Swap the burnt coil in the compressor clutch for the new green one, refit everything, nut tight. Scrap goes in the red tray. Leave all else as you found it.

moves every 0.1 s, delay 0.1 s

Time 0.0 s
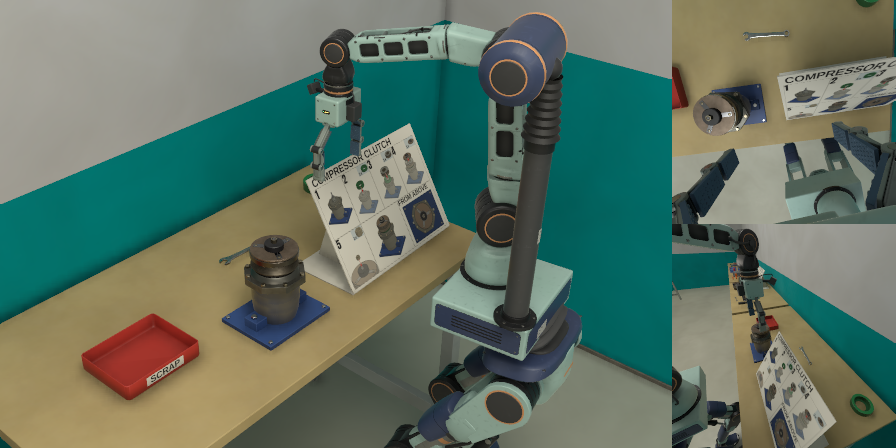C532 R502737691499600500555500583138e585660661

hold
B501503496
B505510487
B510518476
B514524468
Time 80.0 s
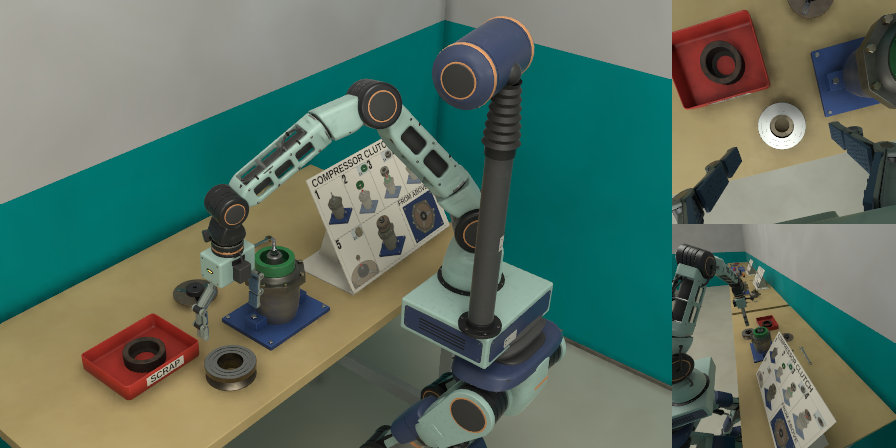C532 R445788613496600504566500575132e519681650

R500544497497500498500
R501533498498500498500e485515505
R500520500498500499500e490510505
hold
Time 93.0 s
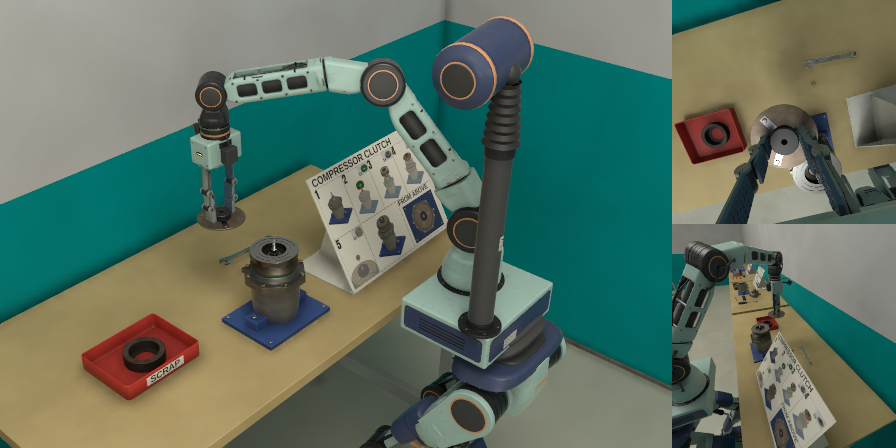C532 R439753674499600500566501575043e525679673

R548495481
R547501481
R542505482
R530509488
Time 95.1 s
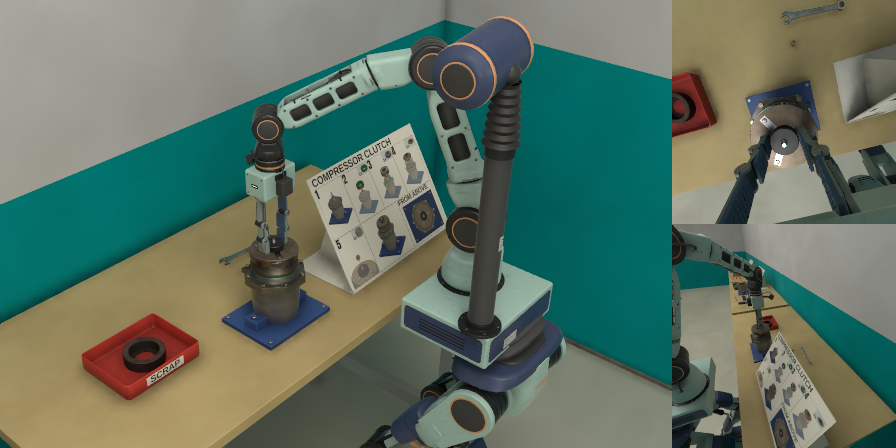C532 R466767663500600500566500575043e548665664

R499499500
hold
R500499500
hold
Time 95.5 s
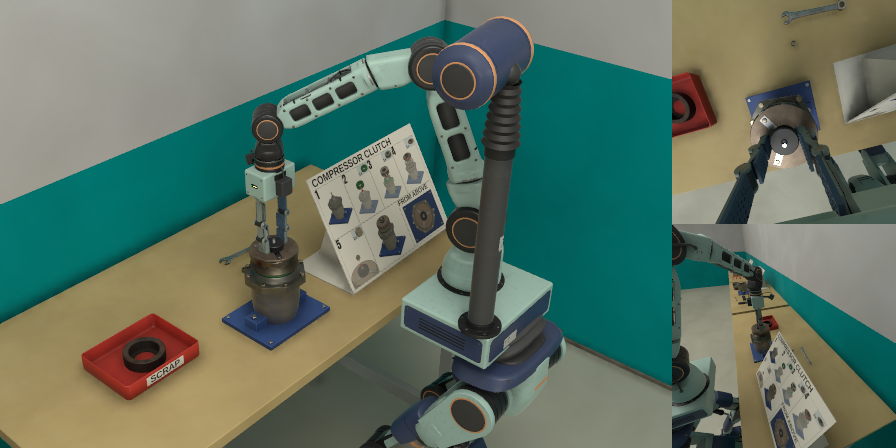C532 R466767663500600500566500575043e548666664

R500500500500500500518
hold
hold
hold
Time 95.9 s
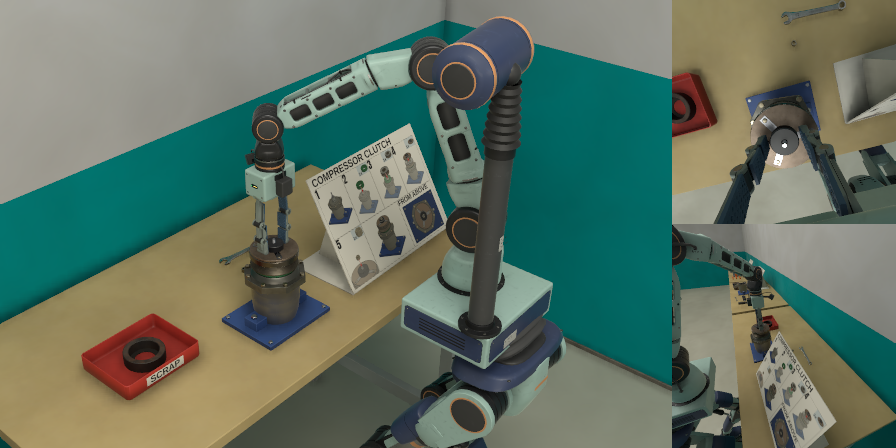C532 R466767663500600500566500575057e548666664

hold
R500494500
R500485501
R496476509500494500500
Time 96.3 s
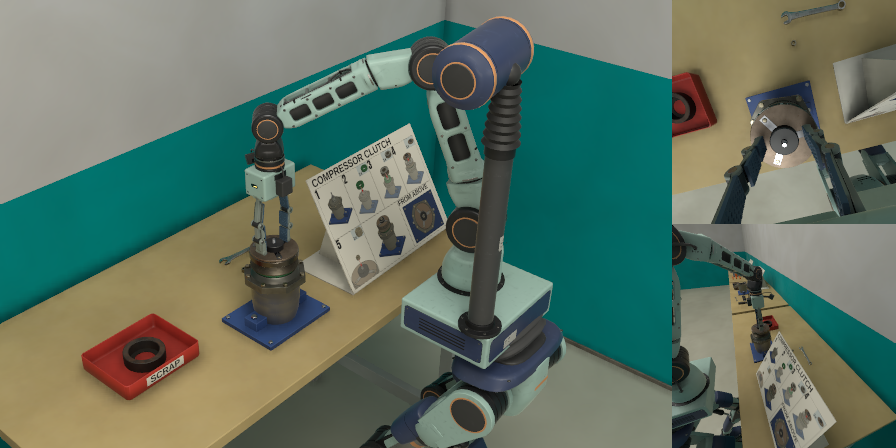C532 R466766663500600500566500575062e548665664

R491471520500487500467
R484478533500483500500
R479490542500481500500
R477500546500480500500
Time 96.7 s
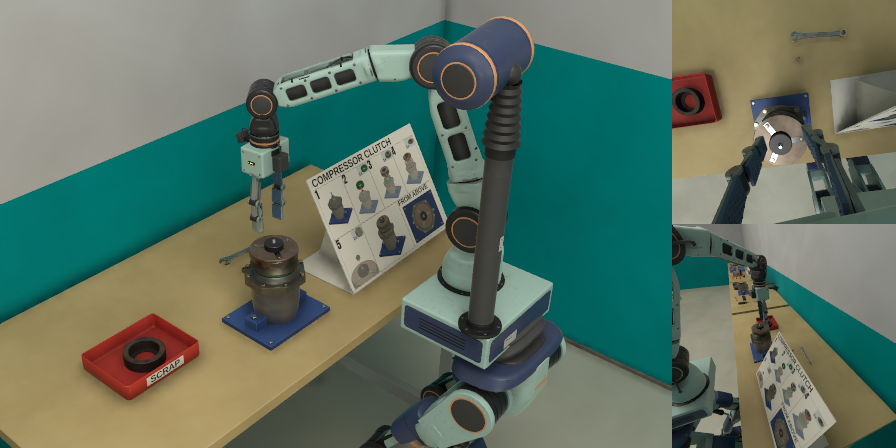C532 R463755671500600500553500585056e548666666

R477505546500480500500
R479513544500480500500
R479522542500480500500
R482532535500480501500
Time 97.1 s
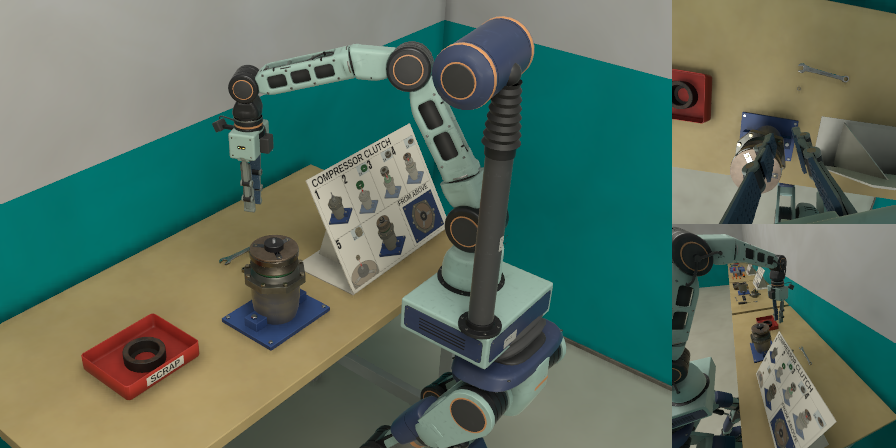C532 R453757691500600500525500597029e537673677

R486540529501480501500
R489544522501480501500
R491548517501480501500
R494550512500480501500
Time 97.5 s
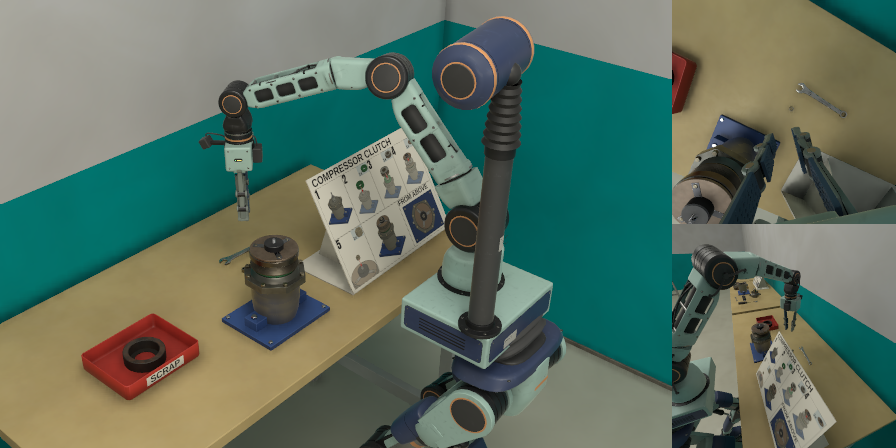C532 R446773704501600499495501600029e528682687

R496551508500480501500
R498549505501481501500
R499547502501482501500
R499537501500486501500e493516513
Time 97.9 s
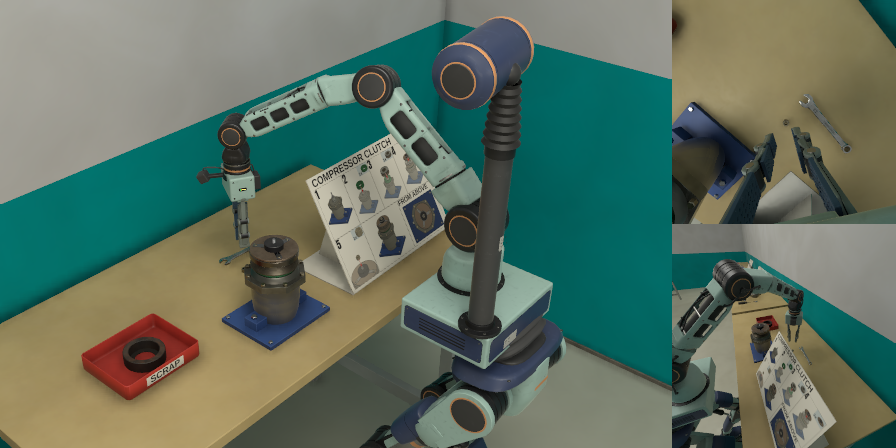C532 R444795709501600500465500594029e522691694

R500526500500491501500
R500513500500496501500
hold
R500500500
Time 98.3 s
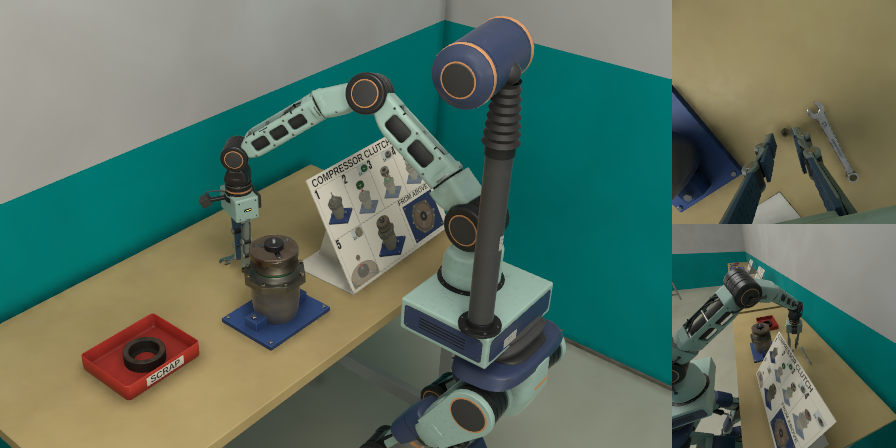C532 R444808709500600500451500587029e520696698

hold
R500500500
R500506501500497500500
R500514501500494500500
R500517501500495500500
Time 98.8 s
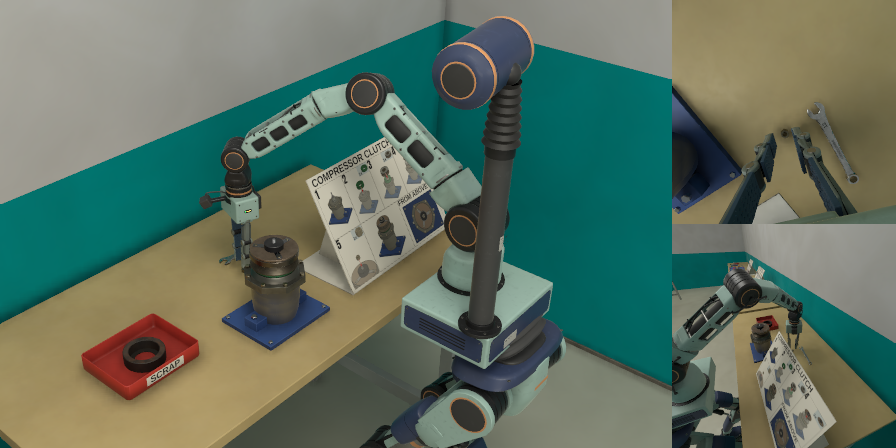C532 R444809709500600500450500586029e520697698

R500515500
R500509500500499500500
R500504500
hold
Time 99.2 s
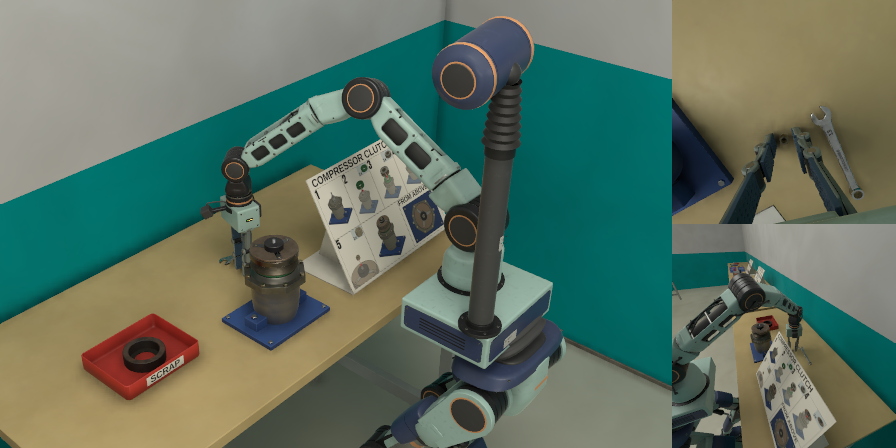C532 R444815709500600500446500584029e518700700

R500501500500500500478
hold
hold
hold
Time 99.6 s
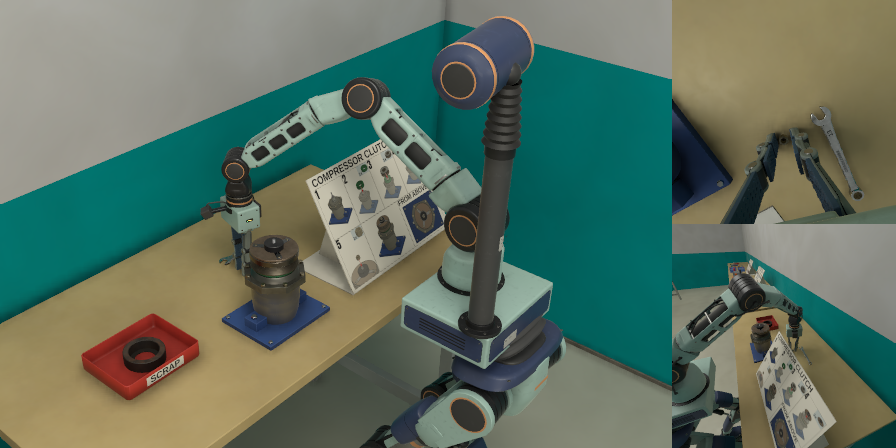C532 R444815709500600500445500584017e518700700

hold
hold
hold
hold
R500490500500496500500
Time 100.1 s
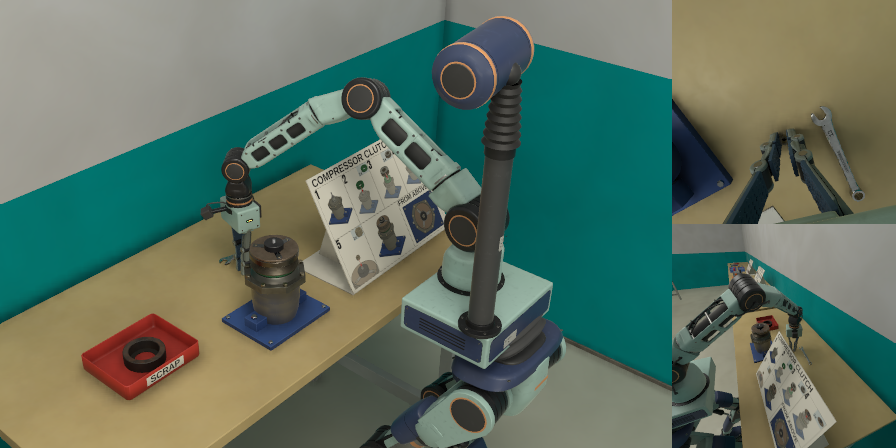C532 R444815709500600500445500584012e518700700

R500478500500492500500
R500464500500487500500
R500455500500481500500
R501450499500478500500
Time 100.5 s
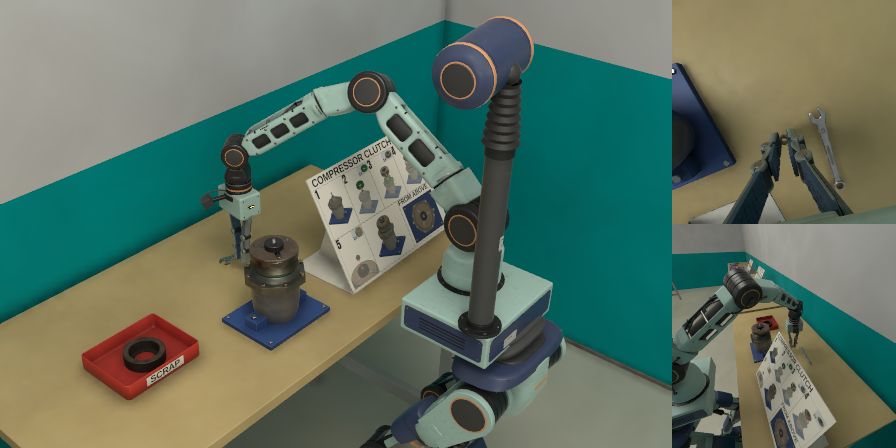C532 R444803709500600500433500574012e521696699

R501448497500477500500
R503449493500477499500
R505450490499477499500
R506451485499477500500
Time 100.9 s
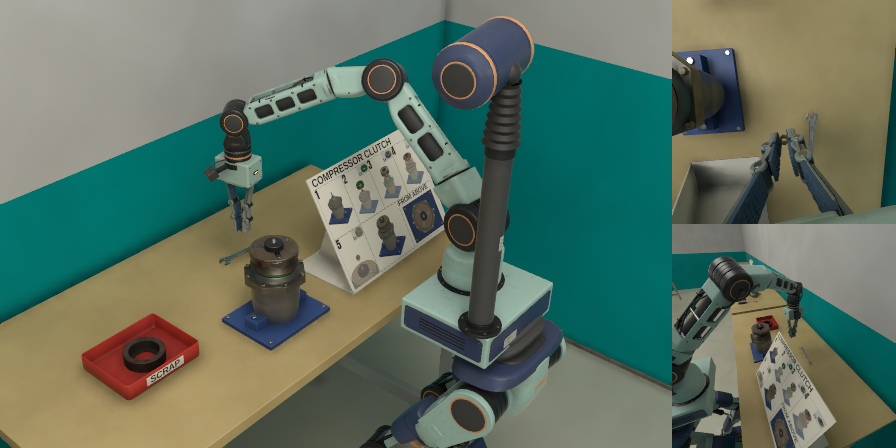C532 R445781707500600501412499547012e528688697

R509453481500477500500
R513458475500478499500
R516464468499477499500e518484489
R519473462499477499500e520483488
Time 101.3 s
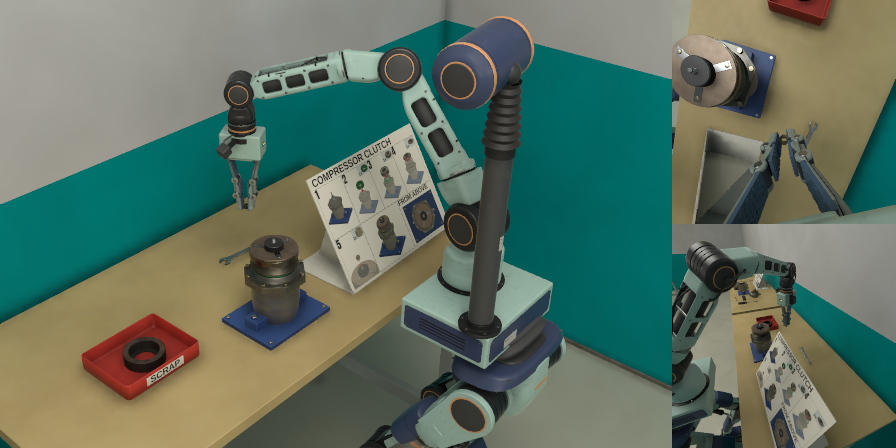C532 R450761697500600500401499513012e535680692

R521482458500478500500e520483485
R522490455500477500500
R523497454499477499500
R522502455499478499500
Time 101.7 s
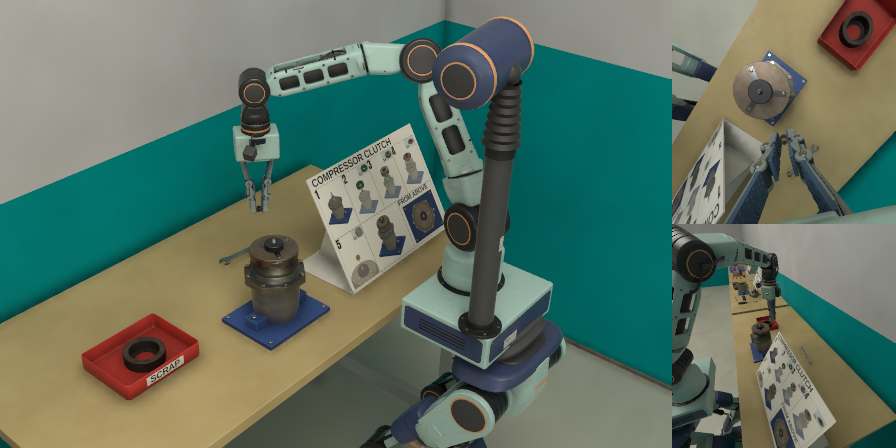C532 R459754679499600501402499478012e545672685

R520507460499480500500
R513511472499485500500
R507513486499491499500
R502508495499496499500
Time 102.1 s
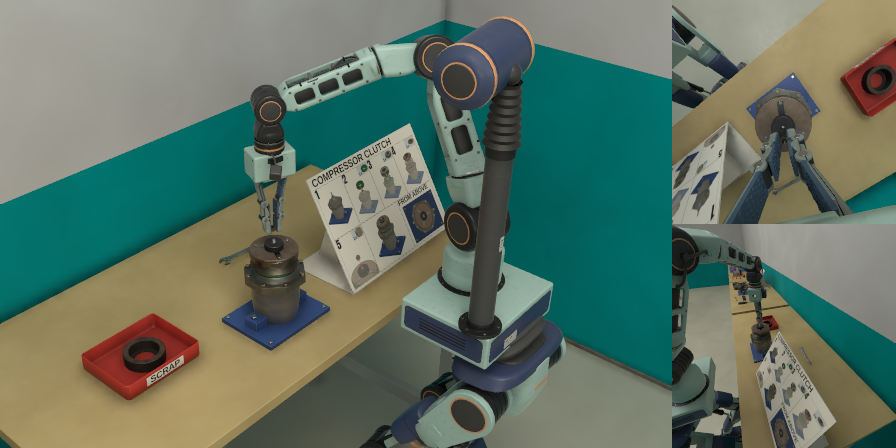C532 R466758664500600501412500453012e550668679

hold
hold
hold
R501504500
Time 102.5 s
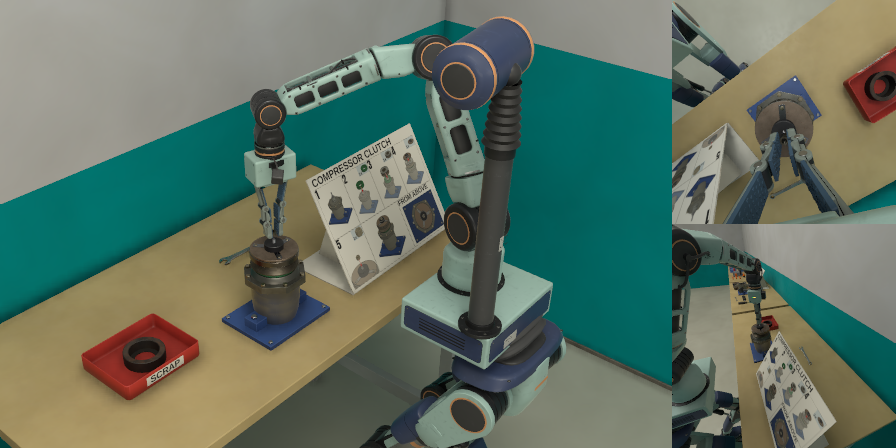C532 R467759663500600500413500451012e550669680

R501507500
R501508500
R501506500
R500503500
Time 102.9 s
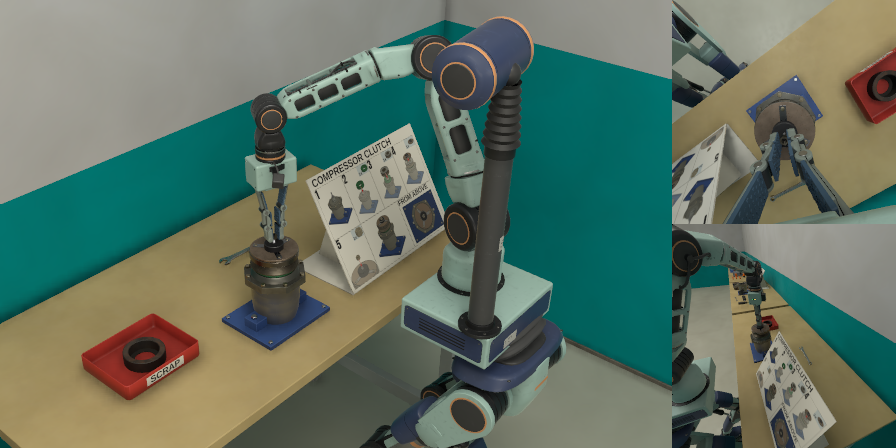C532 R467762663500600500413500451012e549669680

hold
R500503500500500500500
hold
R500503500500504500500
R500503500500523500500
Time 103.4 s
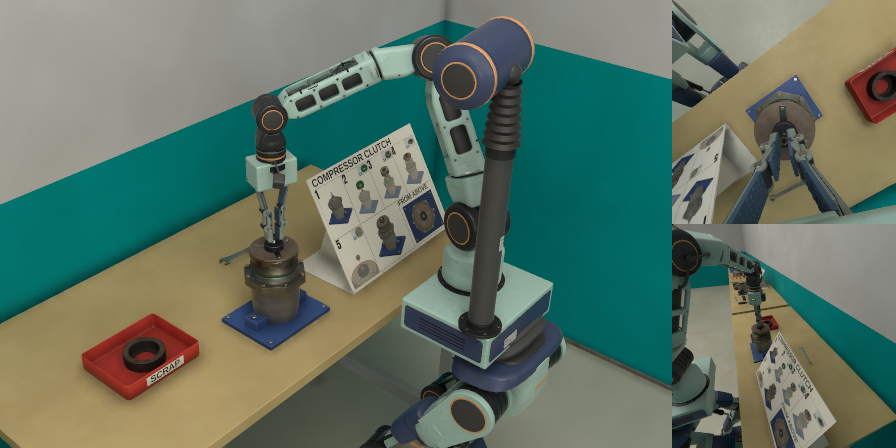C532 R467762663500600500413500451012e550669680

R500503500500543499500
R500503500501552499500
R500503500501555499500
R500503500500556500500
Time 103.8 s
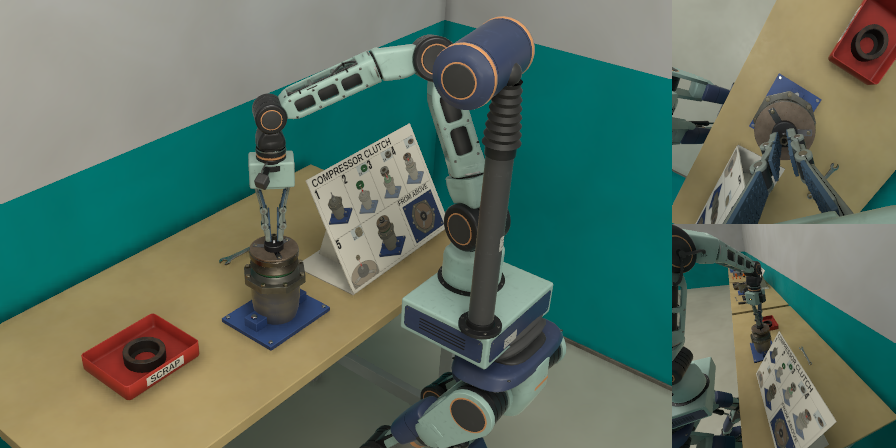C532 R467762663500600500400500502012e550667676

R500503500500555500500
R500503500500554499500
R500503500500555499500
R500504501500555499500
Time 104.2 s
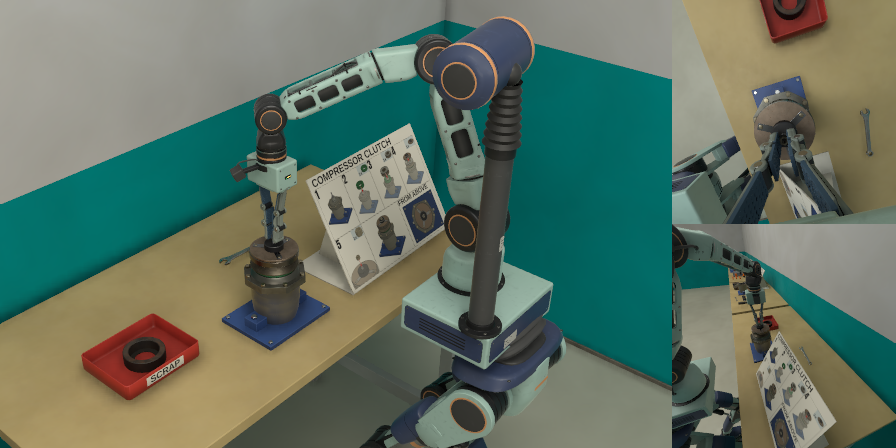C532 R467762663499600500434500575012e550666670

R500503501501555499500
R501502501501555499500
R501500501500554500500
R501500501500555499500
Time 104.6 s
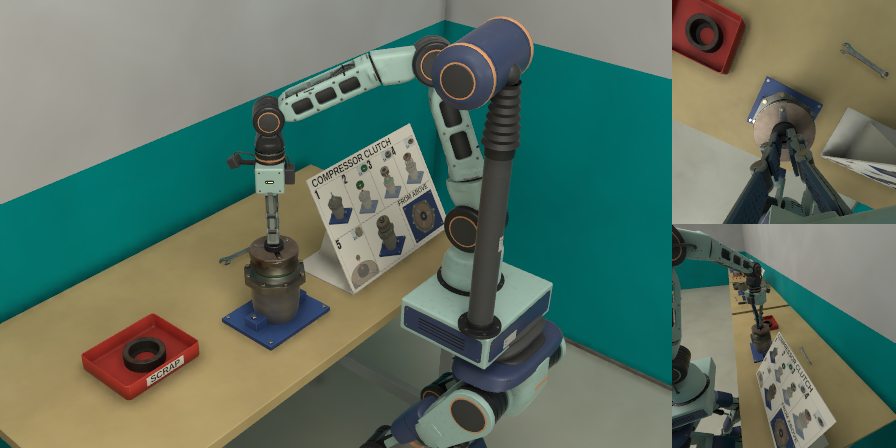C532 R467763663500600500510500600012e550665667

R501500500500555499500
R501500500501555499500e500499498
R501500500501555499500
R501500500500554500500
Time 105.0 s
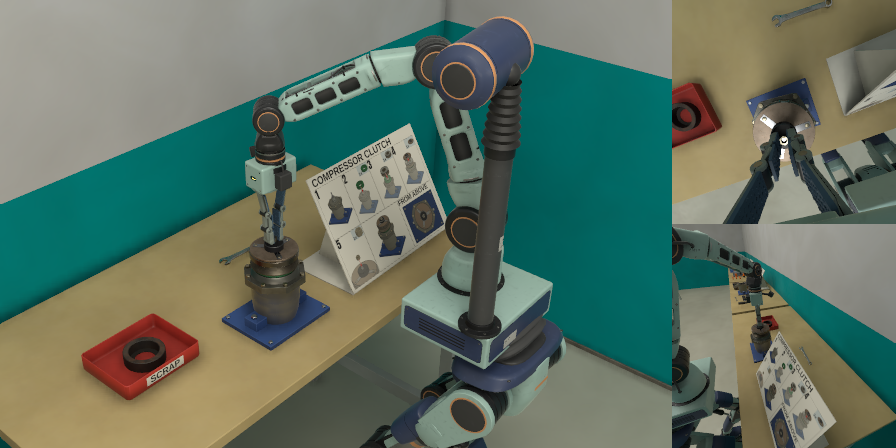C532 R467763663500600500580500560012e550665665

R501500500500554500500
R501500500500553499500
R501500500501554499500
R500500500501554499500
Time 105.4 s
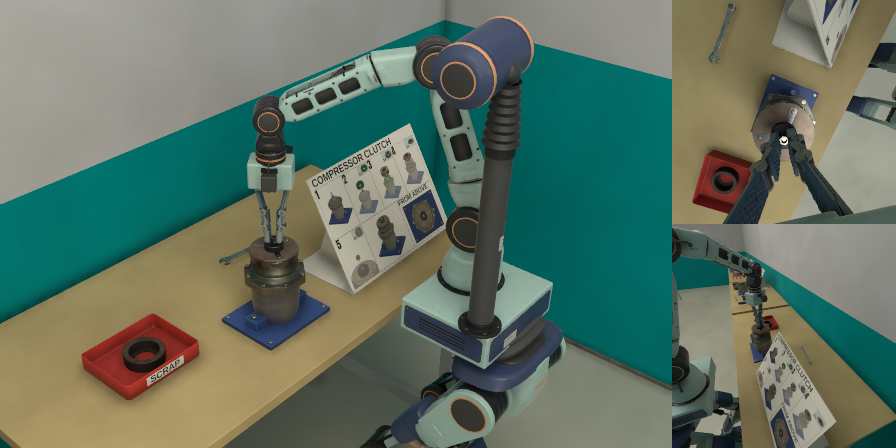C532 R467763663500600500598500482012e550665663

R500500500500550500500
R500500500500531500500
R500500500500511500500
hold
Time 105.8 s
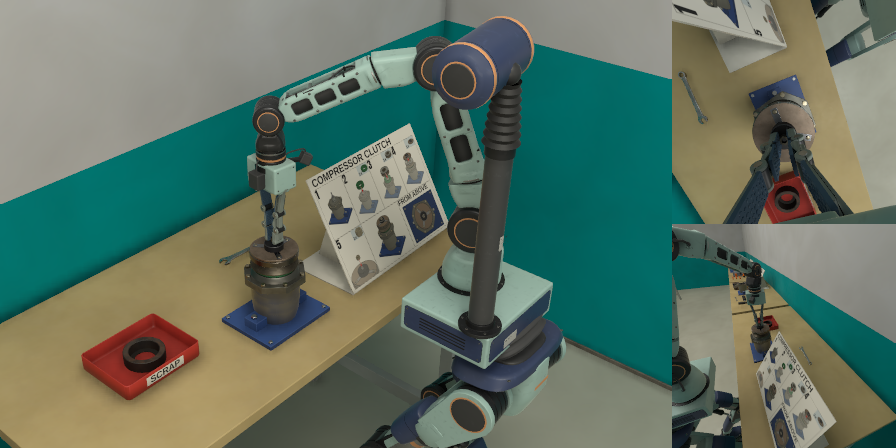C532 R467763663500600500566500425012e550664661

hold
R500500500500500500510
R500500500500500500508
hold
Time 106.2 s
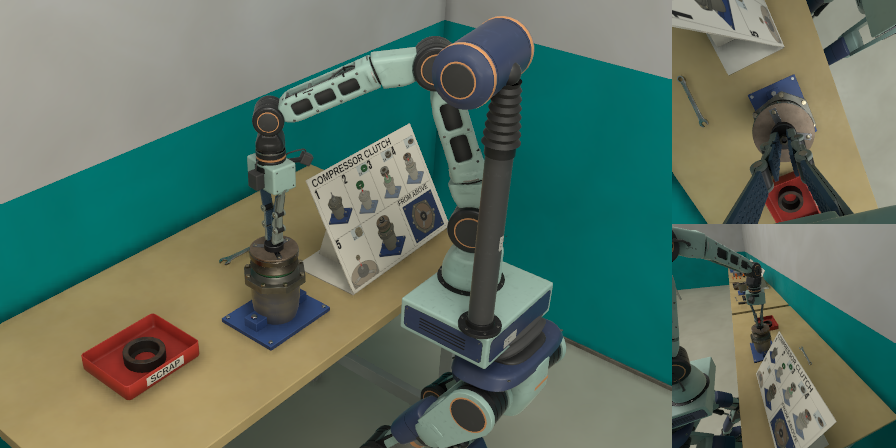C532 R467763663500600500565500424014e550664661

hold
hold
R499499500
R499499500500488500500
R500499500500467500500
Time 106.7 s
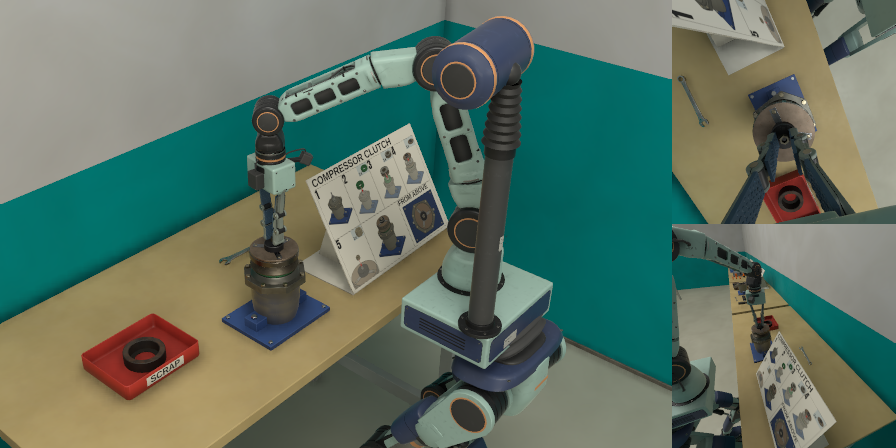C532 R467763663500600500567500425021e550664661

R500500500500452500500
R500500500500447500500
R500500500499447500500
R500500500499448500500
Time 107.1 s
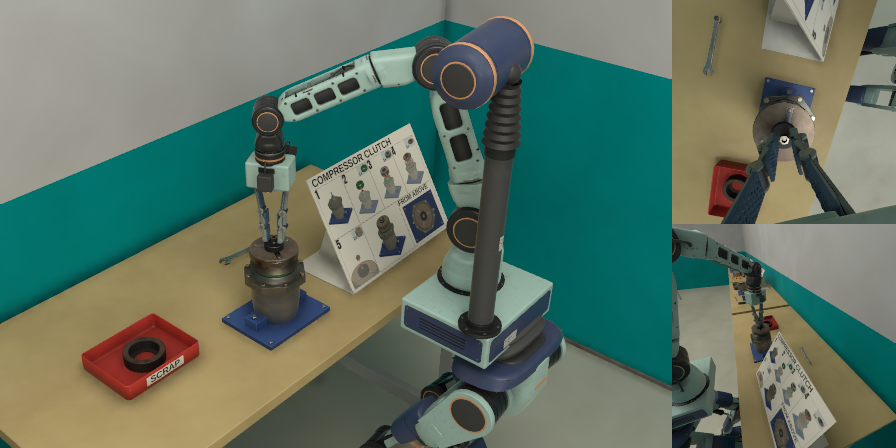C532 R467762663500600500599500487020e549665662

R500500500500447501500
R500500500500446501500
R500500500500447500500e500502509
R500500500499447500500
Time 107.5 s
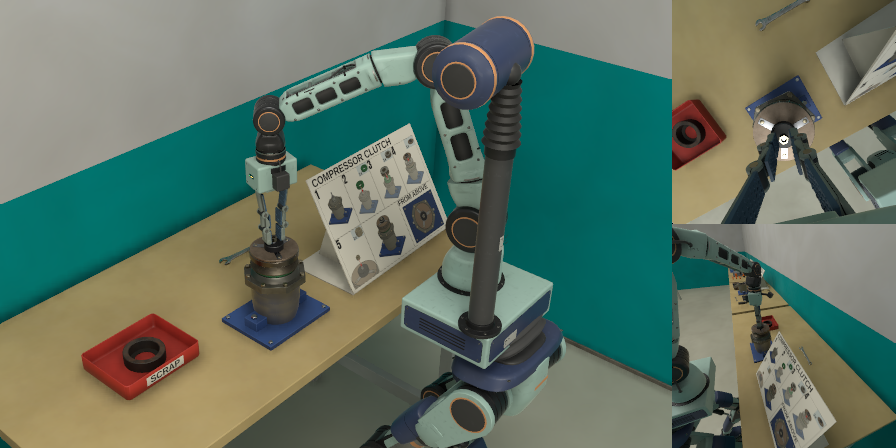C532 R467762663499600500578500562021e550665664

R500500500499447500500
R500500499500447500500
R500500500500447500500
R500500500500447500500
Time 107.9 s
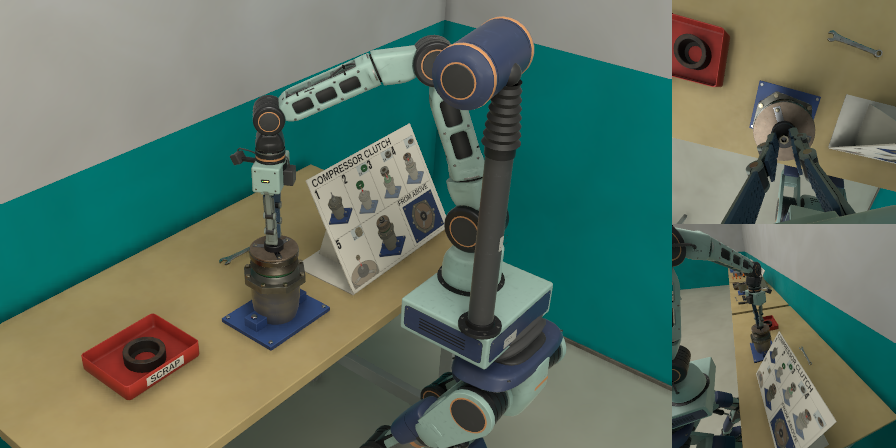C532 R467762663500600500509500600021e550665667

R500500500500447500500
R500500500499447500500
R500500500499448500500
R500500500500448501500
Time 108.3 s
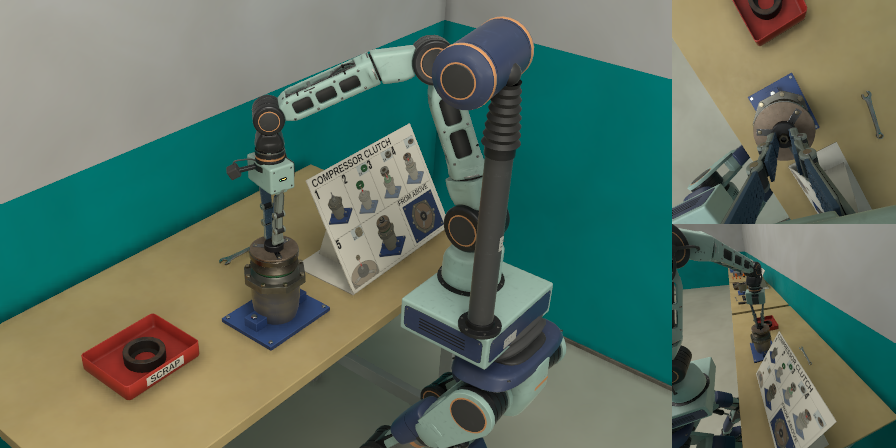C532 R467762663500600500434500575021e550666670

R500500500500447501500
R500500500500447500500e499503514
R500500500499448500500
R500500500499447500500
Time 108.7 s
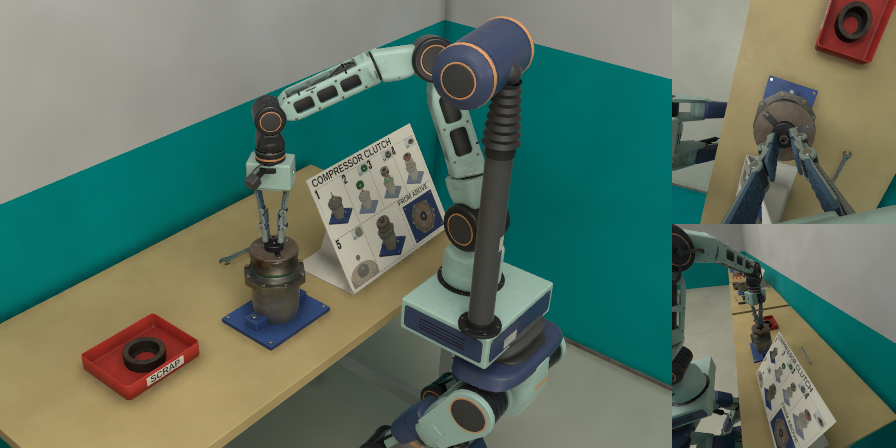C532 R467762663500600500400500505021e550667675

R500500500500447501500
R500500500500448501500
R500500500500448500500
R500500500500447500500e496511524
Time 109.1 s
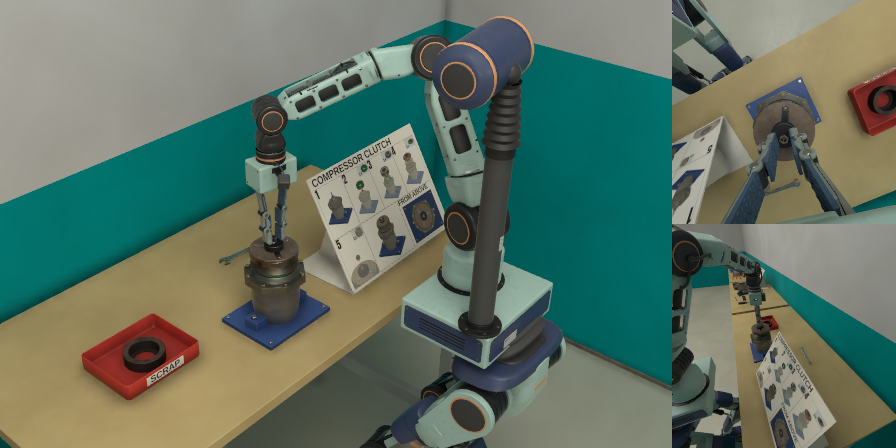C532 R467762663500600500427500432021e549669681

R500500500499458500500
R500500501499480500500
hold
R500500499
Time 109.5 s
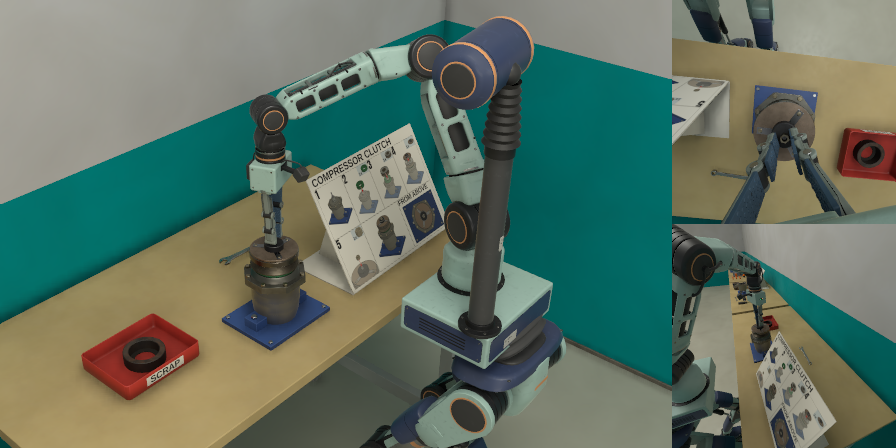C532 R467762663500600500467500406021e548673689

R500500500500501500487
R500500500
hold
hold
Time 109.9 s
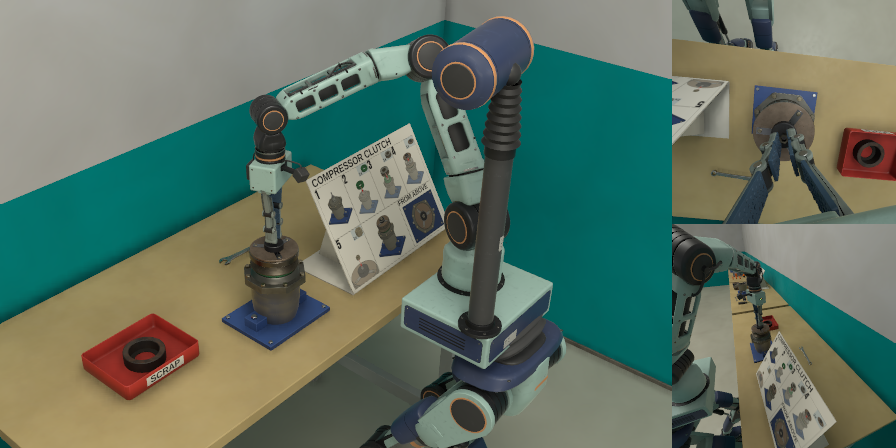C532 R467762663500600500466500406013e548673689

hold
hold
R500500500500512500500
R500500500500533500500
R500500500501548500500
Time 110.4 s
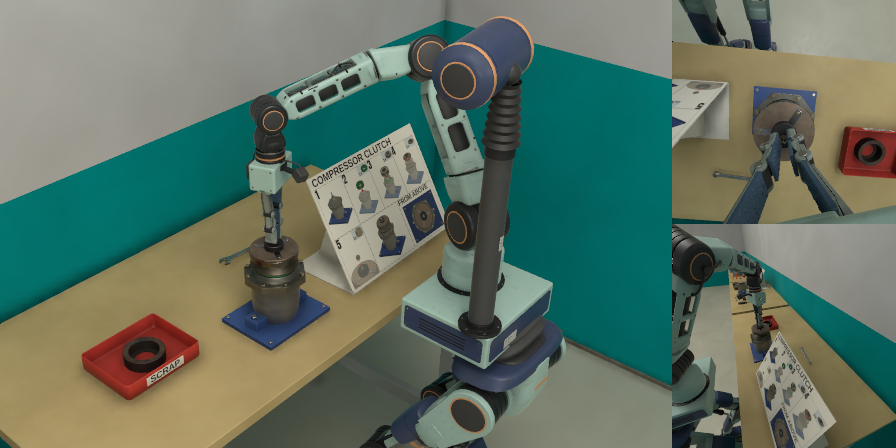C532 R467762663500600500459500409012e548672688

R500500500501552499500
R500500500501553499500
R500500500501553500500
R500500500501553500500
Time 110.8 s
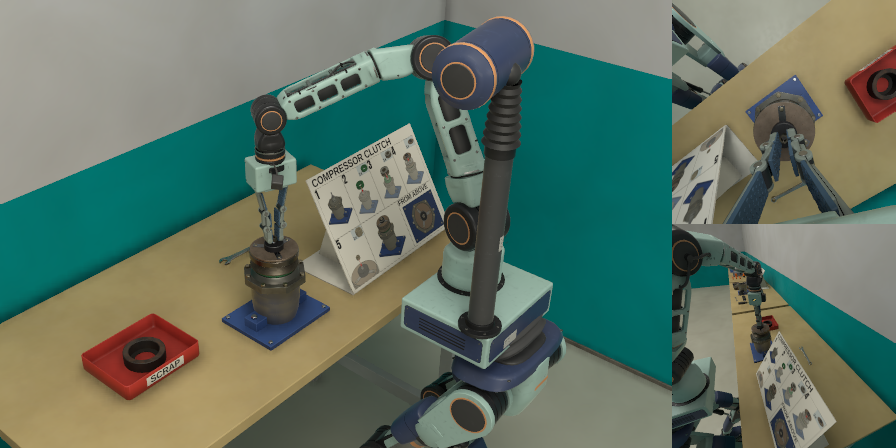C532 R467762663500600500408500462012e549668679

R500501500500552499500
R500501500500552499500
R500501500501553499500
R500501500501553500500
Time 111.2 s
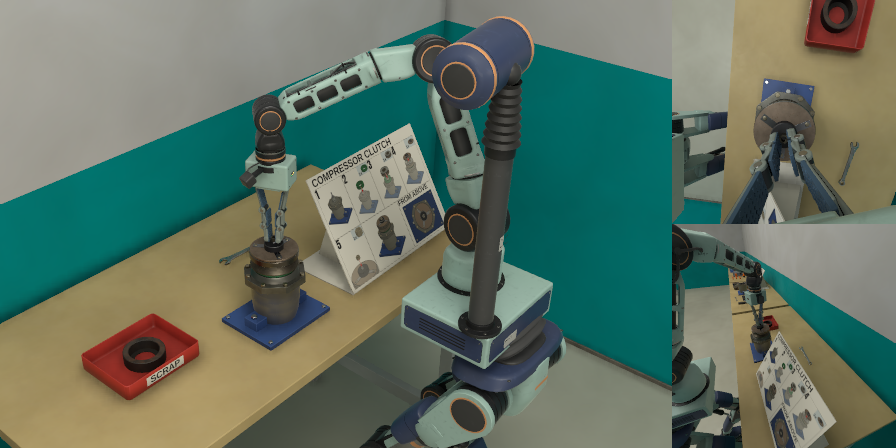C532 R467762663500600500408500540012e550666673

R500501500500553500500
R499501500500553500500
R499501500500553499500
R499501500500553499500
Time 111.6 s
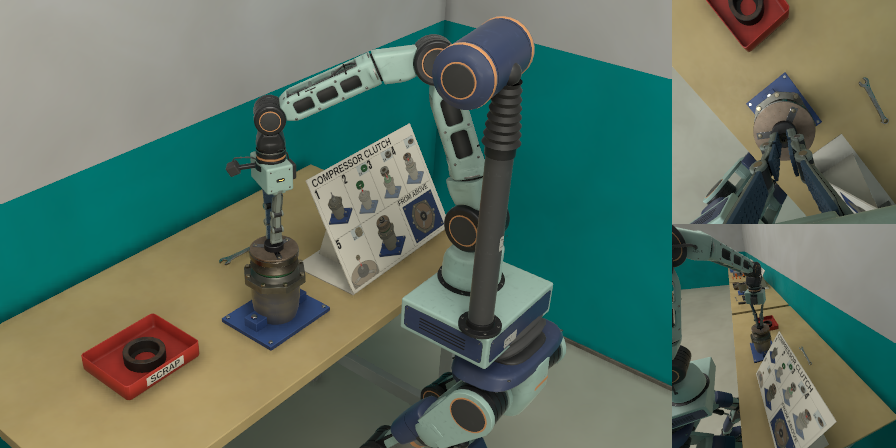C532 R467762663500600500465500594012e550665668

R499501500501553500500
R499501500501553500500
R499501501500553500500
R499501501500553500500
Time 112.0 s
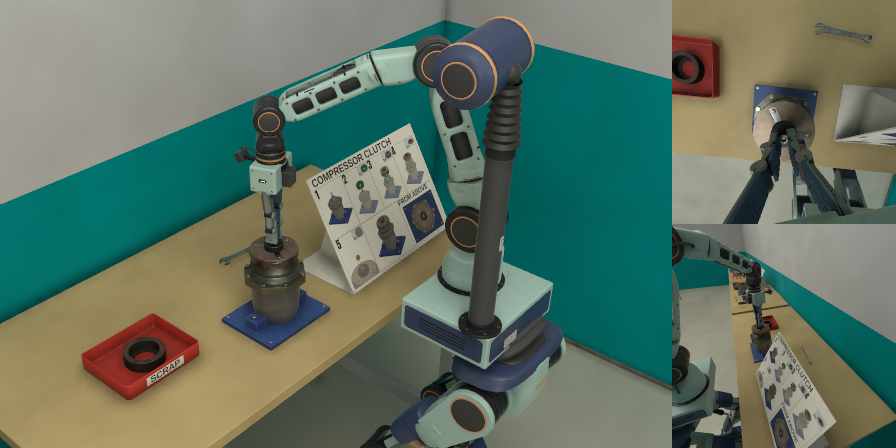C532 R467762663500600500544500590012e550665665

R499501501501553500500
R499501501501553500500e500500499
R500501501500553500500
R500501501500553500500
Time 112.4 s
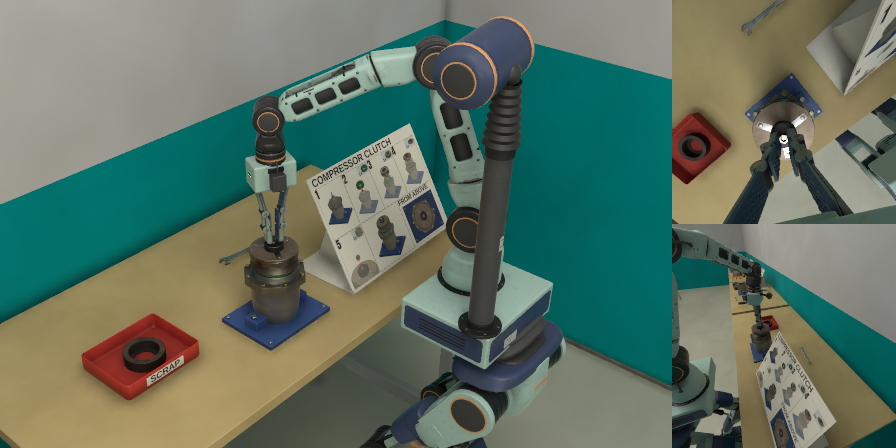C532 R467762663500600500595500531012e550665664

R500501501501553499500
R500501501501553499500
R500501501501553500500
R500501501500541500500
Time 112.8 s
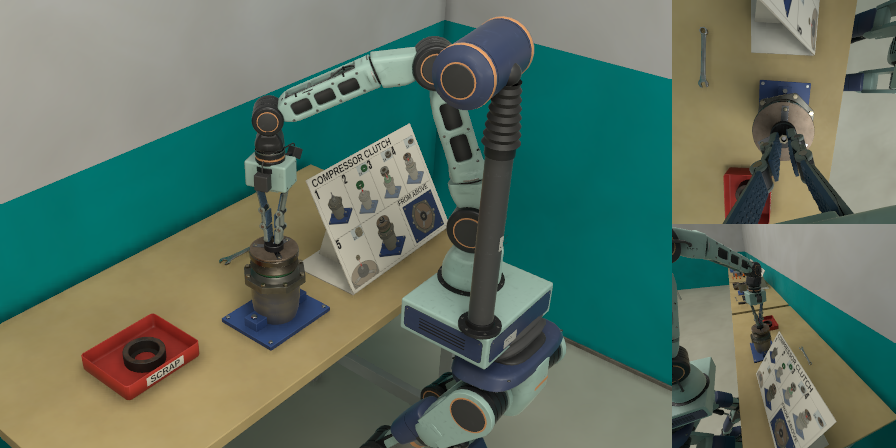C532 R467763663500600500588500453012e549665662

R500501501500519500500
hold
hold
R500501501500500500510
